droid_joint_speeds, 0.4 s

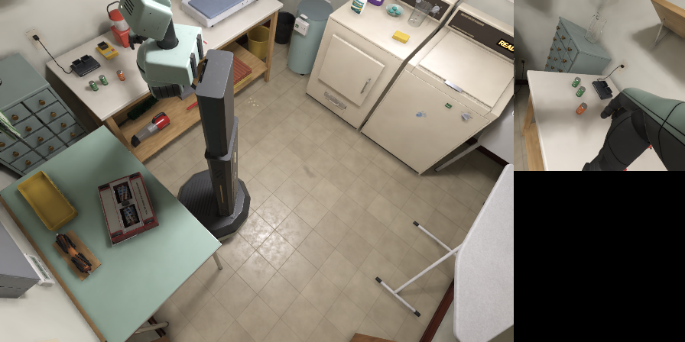R joints 66 44 78 34 -103 -53, 452 -546 221, 0 0 -100, 100 1 0, 74, tips 20 -9 148, 20 116 150, 7 52 90, -14 48 80. Torso joints 734. Base. Camera -313 718 1359, 0 -45 -89, -99 -13 6

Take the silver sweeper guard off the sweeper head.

[-0.29, -0.24, 0.41, -0.03, -0.07, 0.19, 0.57, 0.001, 0.037, 0.001, -0.001, -0.036, -0.007, 0.000, 0.000, 0.000, 0.000, 0.000, 0.000, 0.000, 0.000, 0.000, 0.000]
